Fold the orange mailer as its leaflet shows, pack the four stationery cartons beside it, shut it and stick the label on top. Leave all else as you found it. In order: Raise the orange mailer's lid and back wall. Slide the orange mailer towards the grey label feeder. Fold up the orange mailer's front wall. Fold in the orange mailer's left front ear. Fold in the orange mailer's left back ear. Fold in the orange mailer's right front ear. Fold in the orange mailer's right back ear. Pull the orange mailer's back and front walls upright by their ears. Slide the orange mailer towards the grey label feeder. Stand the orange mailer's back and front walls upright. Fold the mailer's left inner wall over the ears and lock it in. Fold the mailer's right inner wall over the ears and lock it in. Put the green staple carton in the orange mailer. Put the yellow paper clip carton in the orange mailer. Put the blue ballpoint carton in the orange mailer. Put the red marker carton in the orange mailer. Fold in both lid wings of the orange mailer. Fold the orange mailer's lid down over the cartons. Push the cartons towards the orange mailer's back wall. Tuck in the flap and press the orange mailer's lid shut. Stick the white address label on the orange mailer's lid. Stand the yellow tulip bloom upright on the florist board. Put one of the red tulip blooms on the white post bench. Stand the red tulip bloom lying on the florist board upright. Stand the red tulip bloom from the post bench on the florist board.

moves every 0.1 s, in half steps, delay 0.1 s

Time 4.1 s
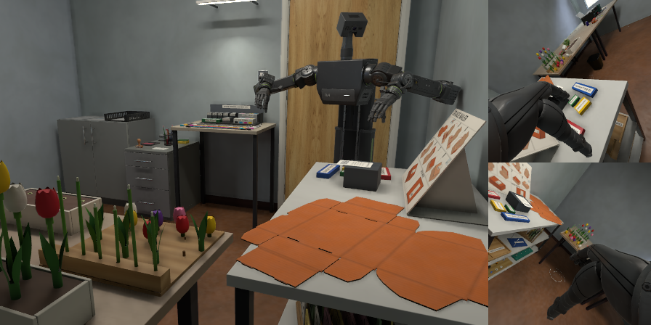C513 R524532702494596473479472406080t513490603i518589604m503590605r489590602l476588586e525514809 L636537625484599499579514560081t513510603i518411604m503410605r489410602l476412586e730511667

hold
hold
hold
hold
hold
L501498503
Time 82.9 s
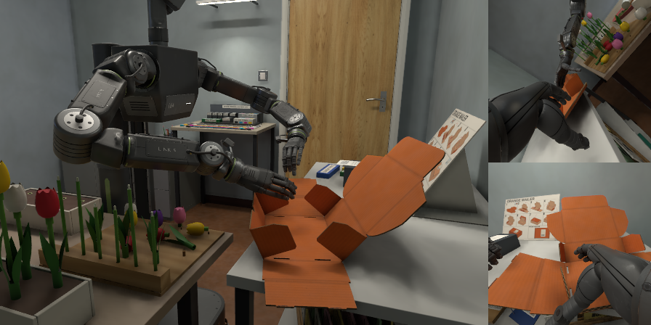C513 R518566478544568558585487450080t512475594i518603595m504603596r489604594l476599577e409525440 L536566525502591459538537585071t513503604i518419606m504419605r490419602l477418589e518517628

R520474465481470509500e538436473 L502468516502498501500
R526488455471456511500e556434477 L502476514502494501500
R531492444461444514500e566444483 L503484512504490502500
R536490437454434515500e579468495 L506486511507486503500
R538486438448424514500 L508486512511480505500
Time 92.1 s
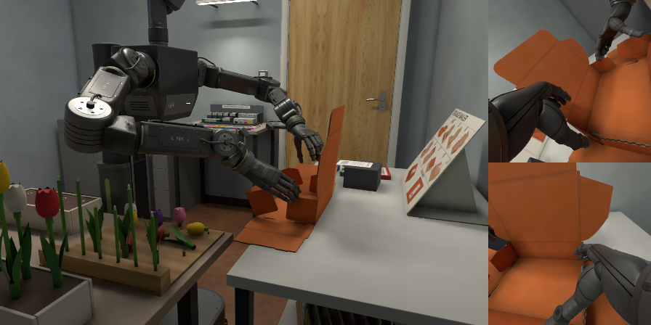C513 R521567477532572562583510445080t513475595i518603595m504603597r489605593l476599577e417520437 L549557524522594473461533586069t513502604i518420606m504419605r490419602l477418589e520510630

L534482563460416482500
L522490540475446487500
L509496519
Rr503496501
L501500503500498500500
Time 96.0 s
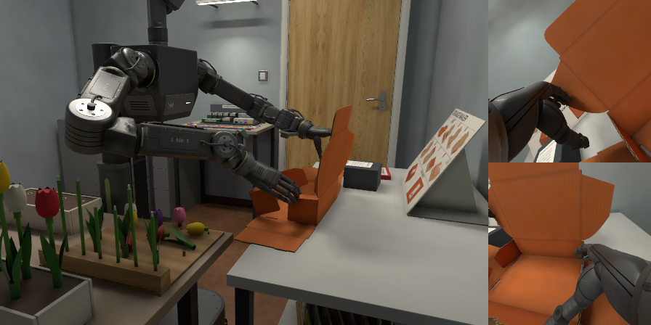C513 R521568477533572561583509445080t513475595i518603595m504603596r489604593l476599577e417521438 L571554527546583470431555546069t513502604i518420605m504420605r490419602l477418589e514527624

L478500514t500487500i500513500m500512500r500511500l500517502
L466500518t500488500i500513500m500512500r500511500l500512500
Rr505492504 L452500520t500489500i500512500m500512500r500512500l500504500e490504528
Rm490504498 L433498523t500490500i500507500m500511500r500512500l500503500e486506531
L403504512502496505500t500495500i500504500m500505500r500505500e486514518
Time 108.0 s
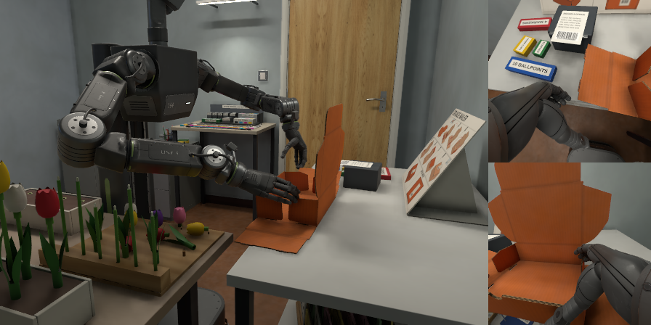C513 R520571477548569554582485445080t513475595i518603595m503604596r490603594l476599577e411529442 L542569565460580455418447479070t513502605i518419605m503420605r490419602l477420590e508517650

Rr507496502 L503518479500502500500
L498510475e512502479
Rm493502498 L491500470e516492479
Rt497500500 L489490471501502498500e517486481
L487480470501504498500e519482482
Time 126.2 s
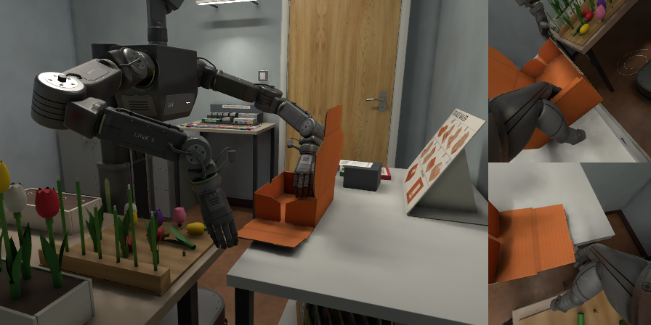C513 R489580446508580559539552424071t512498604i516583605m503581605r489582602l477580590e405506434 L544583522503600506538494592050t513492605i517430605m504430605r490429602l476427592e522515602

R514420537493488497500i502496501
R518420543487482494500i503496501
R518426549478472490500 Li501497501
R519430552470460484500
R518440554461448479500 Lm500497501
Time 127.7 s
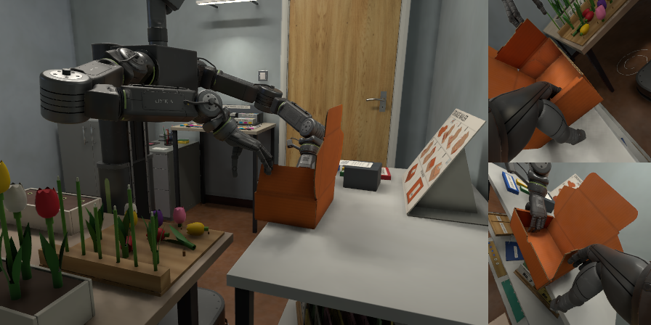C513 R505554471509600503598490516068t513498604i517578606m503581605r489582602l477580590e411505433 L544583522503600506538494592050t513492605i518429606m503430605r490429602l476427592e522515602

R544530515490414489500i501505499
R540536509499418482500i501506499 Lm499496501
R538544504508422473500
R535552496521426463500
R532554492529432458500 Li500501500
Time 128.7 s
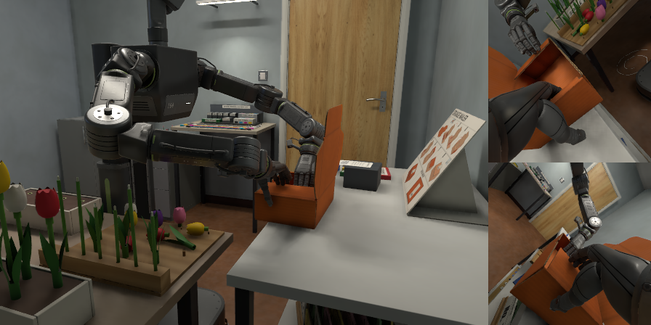C513 R519568473532591527535462586071t513498604i518583605m503581605r489582602l477580590e427524440 L544583522503600506538494592050t513492605i518429605m503430605r490429602l476427592e522515602

R501504503497500501500t500503500i500496500m500497500r500496500l500497501
R504524506487500501500t500508500i500491500m500491500r500491500l500492502 Li500502500
R508544512474500504500t500512500i500488500m500488500r500487500l500488502
R508542512467502510500t500512500i500487500m500488500r500487500l500489500
R506526511466504513500t500501500i500496500m500495500r500493500l499495499
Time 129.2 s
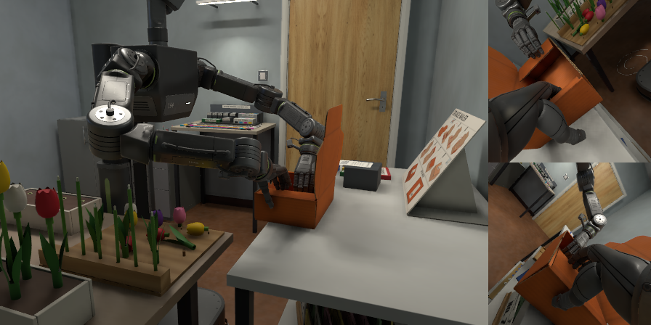C513 R519571474531592524535466587062t513503605i518578605m503576605r489575602l477573592e428524440 L544583522503600506538494592051t513492605i518428605m503429605r490429602l476427592e522515602

R503514508465506515500t501508500m500502500r500501500l499504499
R502512505465508515500t502509500m500504500
R500512500474506510500t502512500i500498500m500500499r500500501l500501500 L498510504i500503500
R498514499483504508500i500497500m500497500r500498500
R498514499491502505500t502510500i499495500m500496500r500497500l500497500
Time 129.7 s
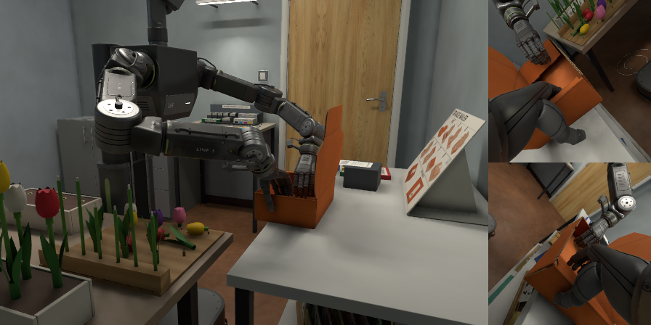C513 R520576474521598496541495591051t512508604i518572605m503572605r489569602l477570592e432520439 L544583522503600506538494592050t513492605i518429605m503430605r490429602l476427592e522515602

R498514499494502504500t502511499i499494500m500496500r500497500l500498500
R499514497494502504500t503512499i499493500m500496500r500497500l500497500
R497514497494502504500t503513499i500493500m500496500r500497500l500497500 Lm500494501
R497514497495502502500t503514498i500492499m500495499r500497500l500497500
R497512497t503515497i500492499m500495499r500496500l500497500
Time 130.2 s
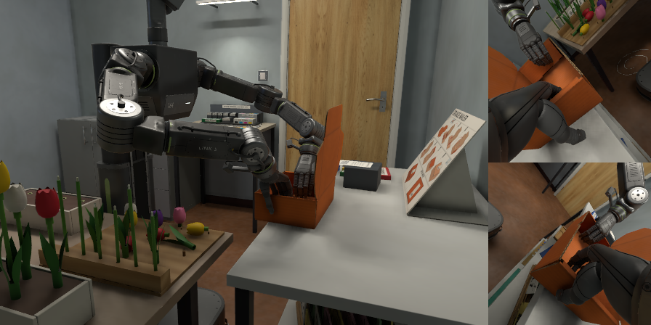C513 R519578472518598489542502591039t512514604i518566605m503566605r489564602l477565592e433520440 L544583522503600506538494592050t513492605i518429605m503430605r490429602l476427592e522515602

R498514499t503515497i499492499m500495499l500497500
R499516502t503516497i499491499m500495500r500497500l500497500 Li500504501
Rt503516497i499491499m500495500r500497500l500497500
Rt504517497i500492499l500497500
Rt504519495i500493498m500496499r500497500l500497500
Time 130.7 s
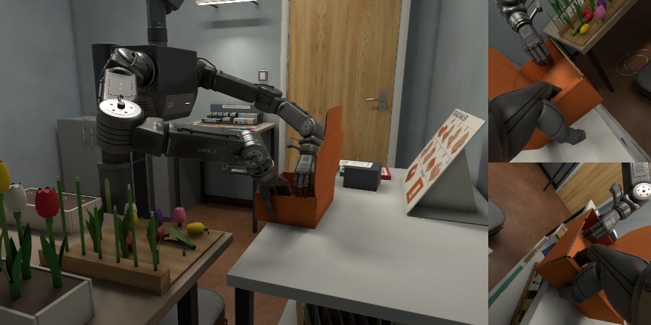C513 R519580471518598488543504590026t511520603i517559605m503559604r489559602l477561592e433521440 L544583522503600506538494592050t513492605i518430606m503428605r490429602l476427592e522515602

Rt504513498i500496500m500498500
Rt504508499i500499500m500499500 Li501501500
Rt504509499i500497500 Lm500497501
Rt505523493i499491497m500496499 Lm500498501
R501506503t505524492i499490497 Li501500500
Rt505527491i500488497m500494499r500497500l500497500 Lm500499501
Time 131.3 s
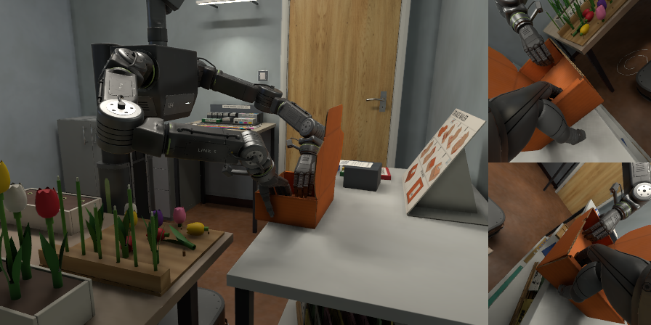C513 R519580471518598488543504590023t512521604i518557605m503557604r489556602l477558592e433521440 L544583522503600506538494592050t513492605i518431606m503427605r490429602l476427592e522515602

R501506503t505527490i500488497m500494498
R501506503503500499500t505528490i500488497m500494498r500496499l500498500 Li500499500
Rt505528489i499488496m500494498r501495499 Li500499499m500500501
R499506502t505529488i499487496
R499506502504498500500t505530487 Li500498500m500501501
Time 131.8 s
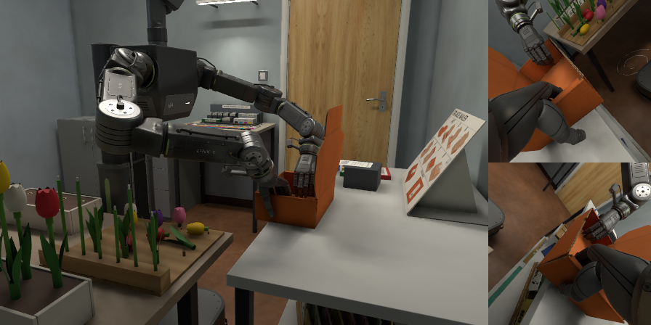C513 R519581471518598488543503590020t512523604i518556605m503556604r489555602l477555592e433521440 L544583522503600506538494592050t513492605i518431605m503427605r490429602l476427592e522515602

R499506502507498499500t506530487i500486496m501493498
R500504500511498496500t506529487e496500500 Lm500501501
R498504499516498494500t506528487i500487495m501494497r500497499
R498502499521496492500t505530486i499484494m500491497r500494498l500497500
R498502499525494489500i499484494m500491497r500494498l500496500
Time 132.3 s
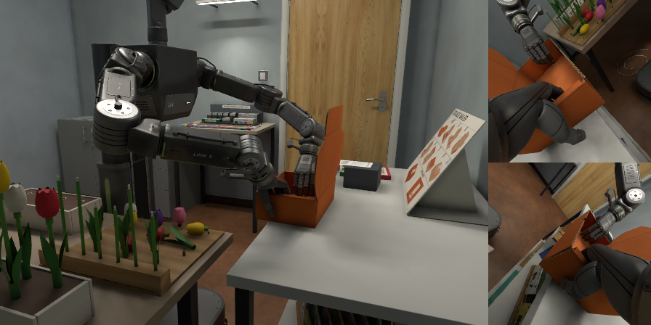C513 R518581470521598496541495591007t513532601i518551604m504552603r490552602l477555592e431521439 L544583522503600506538494592048t513492605i518432605m503430605r490429602l476427592e522515602

R498500499525494489500i499485494m500491497r500494498l500496500 Li499496500
R498500499522496490500t505526486i499484493r500494498 Li499495500m500497501
R496500498519496491500t505527485m500491496r501493497l501497499
R497500497514498493500i501483492m500490495l501496499 Li499495500
R500500496509498495500 Li500495500
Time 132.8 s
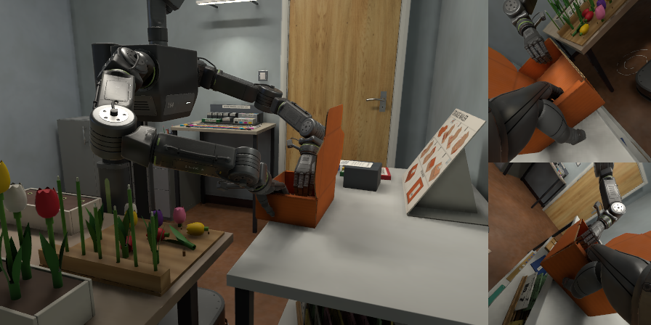C513 R518581469528595512536478591003t512534601i514550604m503550604r489551602l476553592e429524440 L544583522503600506538494592049t513492605i517431605m503430605r490429602l476427592e522515602

R499500497506500496500 Lm501497502
Li500495501
hold
hold
Li500497500m500497501
R499500497501502498500t505524488i499486494m501492497l501496499 Li500498500
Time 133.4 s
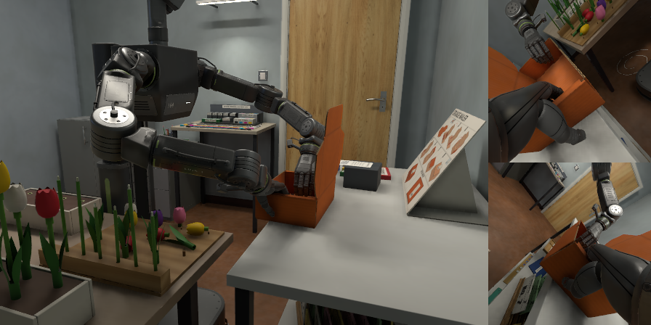C513 R518581469529595514535476590003t513534601i518550604m503550604r490551602l477553592e429525441 L544583522503600505538494592051t513492605i517428606m504429606r490429602l476427592e522515602

R498500499493504495500t504517493i499490496m501495498r500494498l501497499
R497500501485506494500t503510497i499493498m501496498r500495498 Li500498499
R497502501482506492500t502505499i500495498
R497502503482506492500t502503500i500496499m500496498l501498500
R497504501484506493500t501501500r500495498 Li500499500m500497501
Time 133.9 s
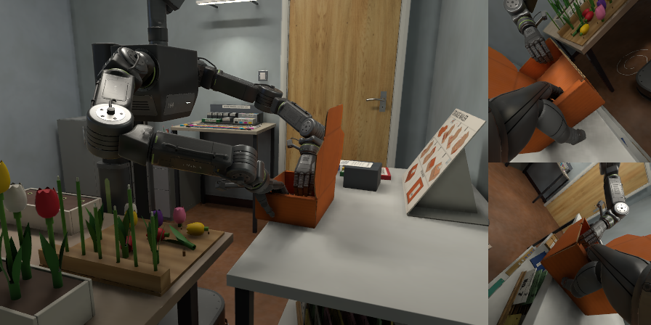C513 R518581469532595504537483591004t513534602i518551604m504551604r490551602l477553592e427523440 L544583522503600505538494592051t513492605i517428605m504430605r490429602l476427592e522515602

R497506501487504494500t501501500i500497499m500497498
R498508499t501502500i500496499m500496499r500496498 Li500501500
R498512499496502498500t501502500i500497499 Lm500496501
R497518497
R497524497i500498500m500497499r501497499 Li501502500
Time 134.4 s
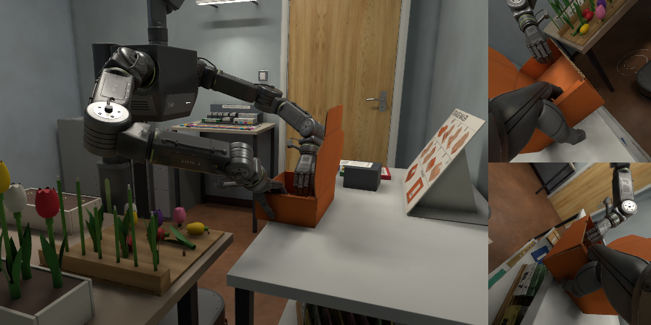C513 R518582469534594497538489592006t513532603i518550604m504550604r489551602l477552592e426522439 L544583522503600505538494592051t513492605i517427605m504430605r490429602l476427592e522515602

R497528497t501502500i500499500l500499500
R497532497t501505499i500498500m500499501r501500500
Li500502501m500497501
R497528497m500499500
Li500502500
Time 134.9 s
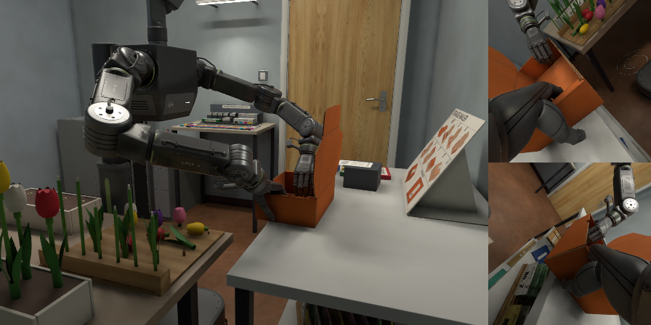C513 R518583470534594497539489591006t512531603i518550605m504550605r490551601l477552592e426523440 L544583522503600505538494592051t513492605i518428605m503429605r490429602l476427592e522515602

Rr500501500
R497524497498498499500l500499500 Li500503500
R497520497497500501500 Lm501498501
R497508497494500504500
R499498497491502505500l500498499 Lm501498501
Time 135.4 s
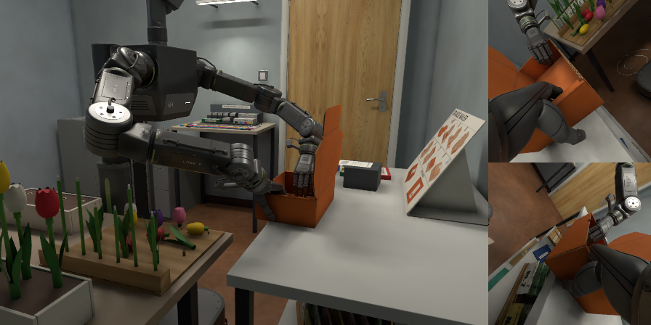C513 R518583470533594495540491591006t512531603i518550605m504550604r490552601l477551592e427523440 L544583522503600505538494592051t513492605i518429605m503429605r490429602l476427592e522515602

R499496497492502503500i499497499m500498500
Rt501504499
Rm500496499l500499500 Li499502500
Ri500496499
hold
Rt501507497i500494498m500496498 L498506504i498501500
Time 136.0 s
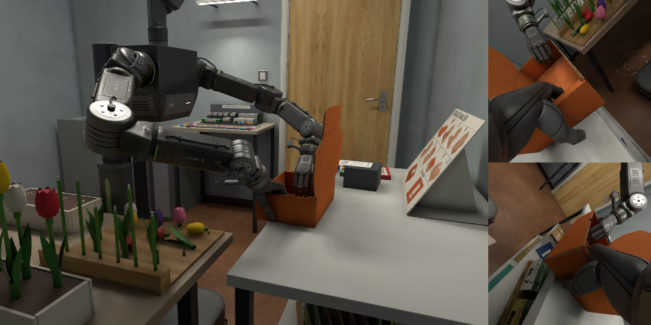C513 R518583469530595491541496591006t512532603i517551605m503551605r490552602l477552592e427522439 L544583522503600506539494592050t513492605i518430605m504430605r490429602l476427592e522515602

Rt502515493i500490496m500493497r500499500l500498500 L498490504m500497501
Rt503523489i499486494m500491496r500498499l500497499 L498468504
L494430504i500499500e514456517
Rr500498499 L491400505i501499500m500502500e517438525
Rt503523489i500486495r500499500e505494498 L488388508m500502499
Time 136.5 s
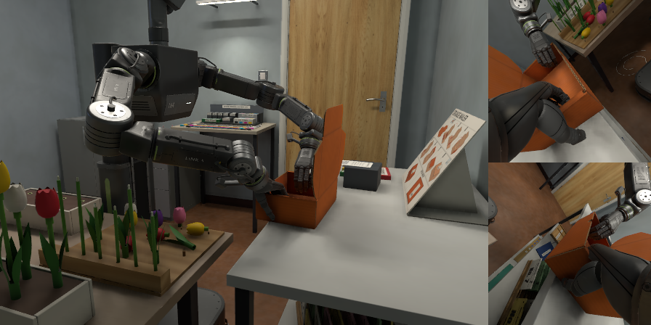C513 R518583469530595491541496591004t512533603i517550604m503550605r490551601l476550591e427521439 L544576522503600507539493592051t513492605i517430605m504427606r490429602l476427592e523512604

R501496503 L490396509
R509496504500500500500 L494422513499496502500
R518494508500498500500 L503450519498492504500
R536494513 L515468531497486503500
R551496518500496500500 L525476544494480504500
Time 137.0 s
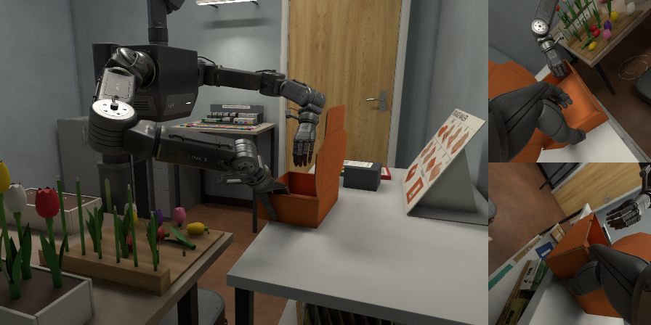C513 R520582469530595491541496591004t512533603i518549605m503550605r490551601l476550591e429521439 L543558524502600506536493593050t513492605i518430605m504429605r490429602l476427592e525501610

R563498521500494500500 L535480559491472505500
R568496524 L542484573490464507500
R568498524501494498500 L552488586490456509500e486494581
R563498521 L558490596487452510500
R549498517499496497500t503523488r500498500l500499500 L565492605487446510500
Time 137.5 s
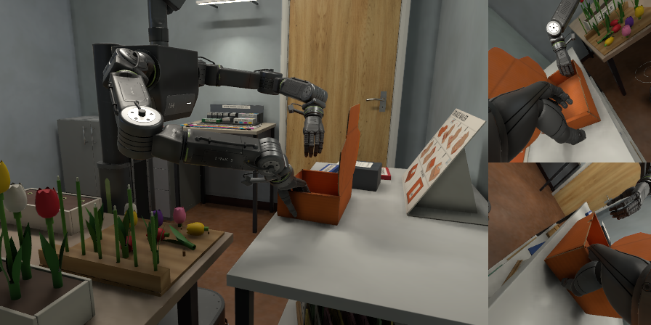C513 R534582473530595492537496593004t512533603i518549605m503550605r490551601l476550591e442525445 L552554539497600499511501599050t513492605i518430605m504429605r490429602l476427592e524499624

R534498513 L567494606487446510500
R518500508 L549496576490460507500
Rm501492496r500497499
R500500500500500500500
hold
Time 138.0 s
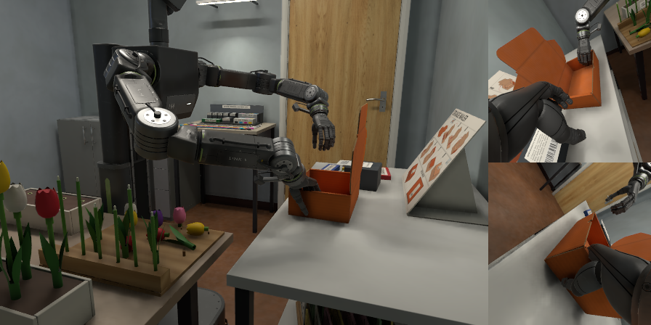C513 R540582476530595492536496593004t512533603i518549605m503550605r490550602l476550592e449526449 L563553555493599490481508598050t513492605i518430605m504429605r490429602l476427592e519500640

hold
L497498501
hold
hold
R496498500
hold
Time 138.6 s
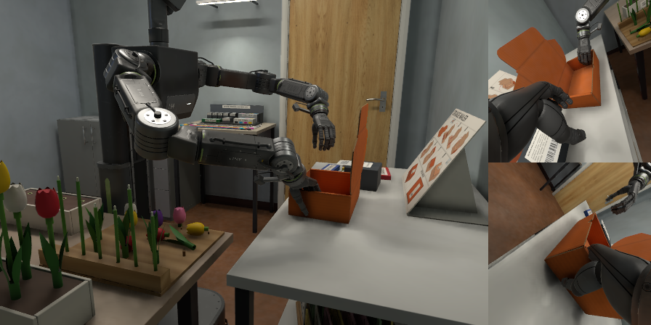C513 R540582475530595492535497593004t512533603i518549605m503550605r490550602l476550592e449526449 L563553555493599490481508598050t513492605i518430605m504429605r490429602l476427592e519500640

hold
hold
Rt501512495i500493497m500496498r500499500 L512500547t500506500i500494500m500495500r500494500l501497499
Rt499500500i500499500m500499500r500499500l500501500 L530500592t500511500i500488500m500489500r500489500l500490497e478498540
Rt500499500i500501500m500501500r500501500 L540500627t500514500i500486500m500487500r500487500l500488495
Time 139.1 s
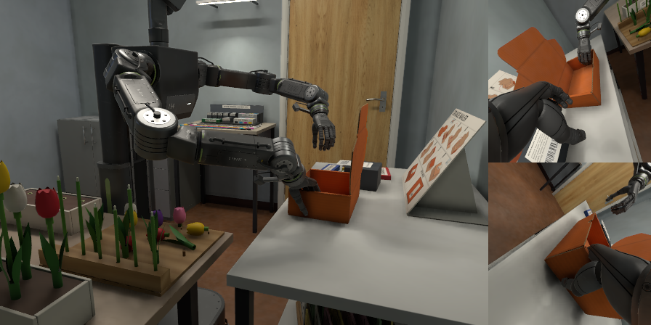C513 R540582475530595492536496593004t512533603i518550605m503550605r490550602l476550592e449526449 L564553556493599491481508598052t513493605i518429605m504428605r490428602l477427592e518500641

Rt500499500i500502500m500502500r500502500l500502500 L538498626i500491500
Rt500499500i500502500m500503500r500503500l500503500 L526500590l500496498
R498498499t500498500i500503500m500503500r500504500l500503500
R496488498t500490500i500508500m500508500r500509500l500509500 Lr500499500
R494476499t500484501i500513500m500513500r500513500l499511501
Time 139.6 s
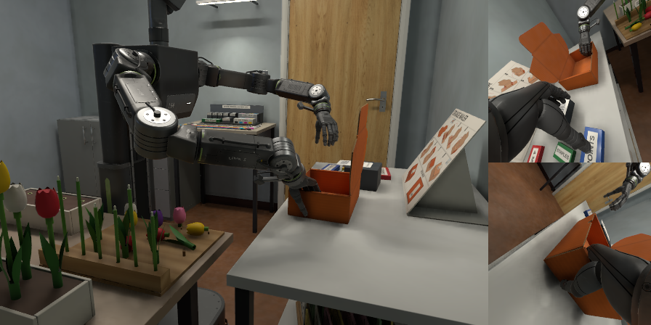C513 R540582476530595492536496593010t512530604i518552605m503552605r490552602l476553592e449526449 L571553578493599490481509598079t513507604i518415605m504415605r490415602l477415587e513500650

R490462502l500512500 L498498499
R489452506
R487442505l501504499
R484434506
R481426505t501499500e488464477
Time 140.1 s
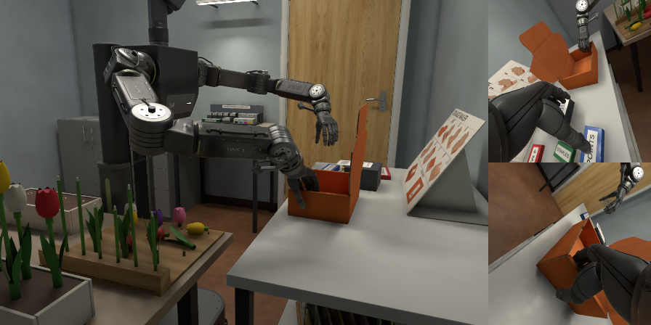C513 R539576476530595492536496593038t512514605i518565605m503566605r489566602l476567592e447523446 L571553578493599490481508598079t513507604i518415606m504415605r490414602l477415587e513500649

R477420507
R466416513500498500500 L497498501
R453418517498496499500
R438434521500498500500
R431454522502500501500
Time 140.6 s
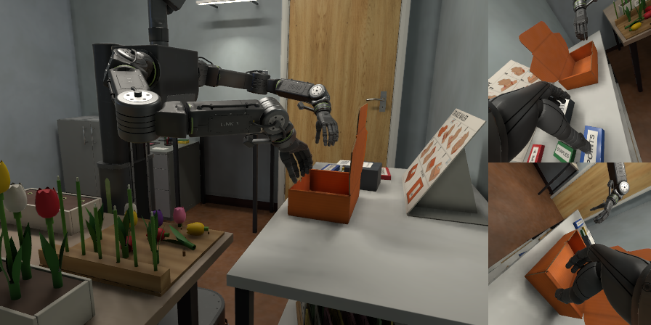C513 R533557478531595492535497594040t513513605i518566605m503566605r489566602l477568591e442515440 L571553578493599490481508598079t513507604i518415606m504415605r490414602l477415587e513500649

R449476517
R472490509
hold
hold
hold
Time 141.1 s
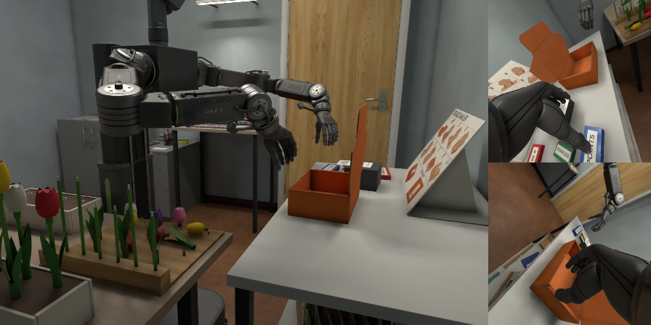C513 R524551481530595492535496594040t513513605i518566605m503566605r489566602l477568591e435512437 L571553579493599490481508598079t513507604i518415606m504415605r490414602l477415587e513500649

R498498499
hold
hold
L496498498
hold
hold
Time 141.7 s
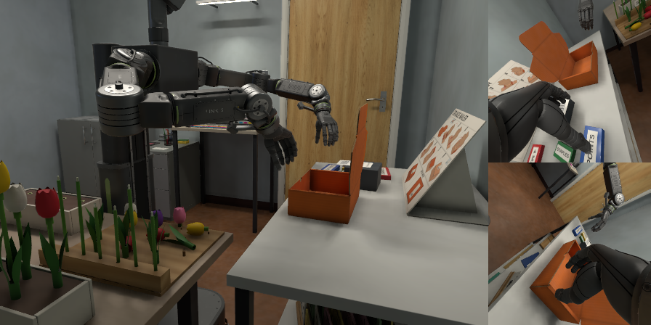C513 R524551481530595492535496594040t513513605i518566605m503566605r489566602l477568591e435512437 L571553578493599490481508598079t513507604i518415606m504415605r490414602l477415587e513500649

hold
B501501499
B507506492
B518516478
B530526465
B536532458
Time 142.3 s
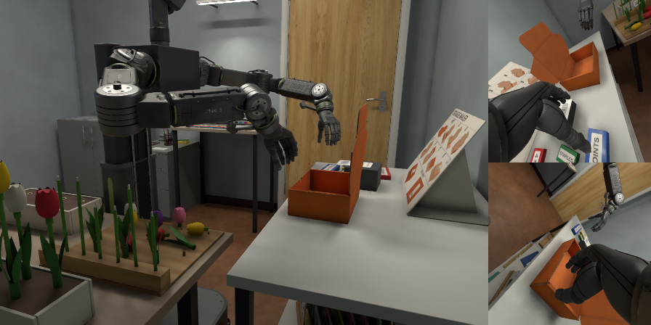C513 R524551480531595492537496593040t513513605i518566605m503566605r489566602l477568591e436512438 L573552576494599491483508598079t513507604i518415606m504415605r490414602l477415587e520500648

B536532459
B531527465
B521517476
B508506490
R486496496501502498500
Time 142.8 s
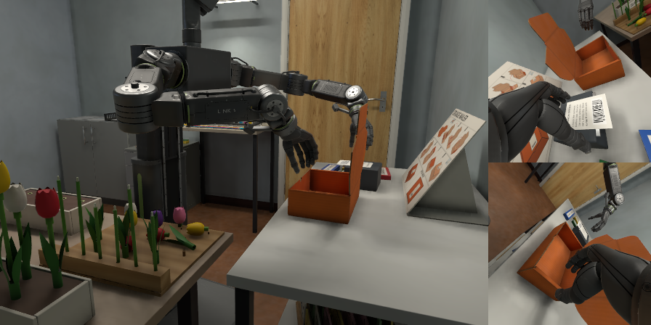C513 R536551474528595487550497587040t513513605i518566605m503566605r489566602l477568591e439511444 L599554562491599492498508600079t513507604i518415606m504415605r490414602l477415587e552500641

R491496500
hold
hold
hold
hold
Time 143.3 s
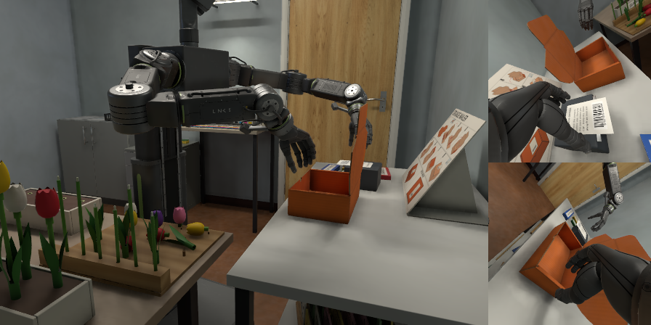C513 R534551473529595487551496586040t513513605i518566605m503566605r489566602l477568591e439512444 L597553561492599492498508600079t513507604i518415606m504415605r490414602l477415587e552500641

hold
hold
hold
hold
L504508537501472498500
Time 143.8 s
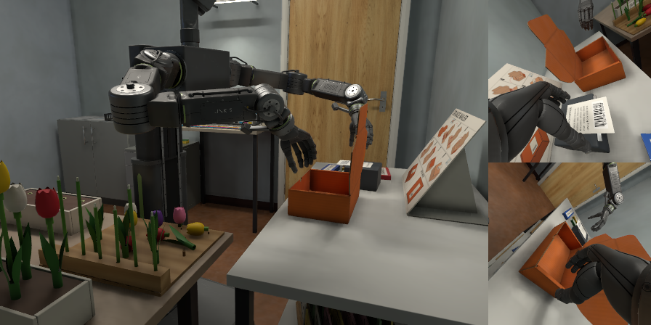C513 R534551473529595487551496586040t513513605i518566605m503566605r489566602l477568591e439512444 L597553561492599492498508600079t513507604i518415606m504415605r490414602l477415587e552500641

L510514572503442497500
L513516593504422495500
L514516592506418496500
L514524576508418497500
L515536559510422498500
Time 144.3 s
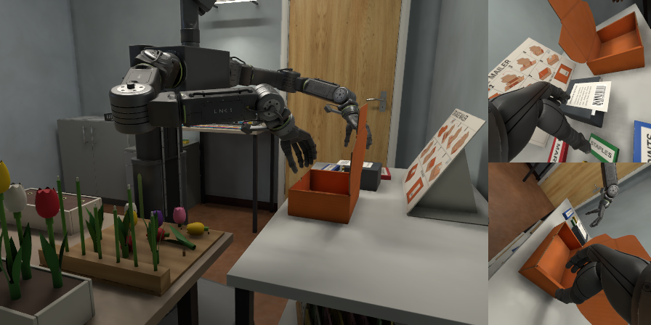C513 R534551474529595487551496586040t513513605i518566605m503566605r489566602l477568591e439512444 L600556575497600493459506591079t513507604i518415606m504415605r490414602l477415587e545497654

L515570541512426499500
L512598527512436499500
L507592514507456499500e516524474
L502568505e512522479
L499534502e508510486
